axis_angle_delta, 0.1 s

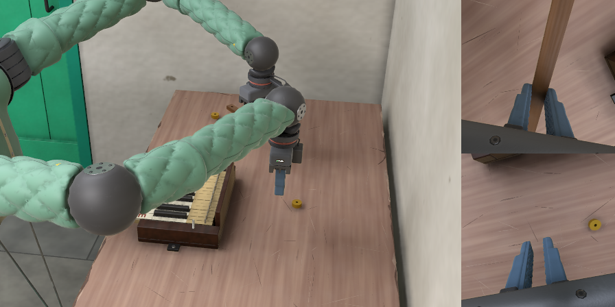R 838 -5 139, -1 0 -100, 1 100 0, 15. L 759 334 110, 0 1 -100, -73 -68 -1, 18. Base. Camera 892 -1284 1024, -11 84 -53, 99 13 1

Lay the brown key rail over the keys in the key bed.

right position: 5.1 -0.1 0.2; rotation: -0.06 -1.00 0.07 0.5
left position: -2.3 -5.6 0.8; rotation: -0.01 0.06 -1.00 9.0; gripper: 1.1
base: 0.0 0.0 0.0
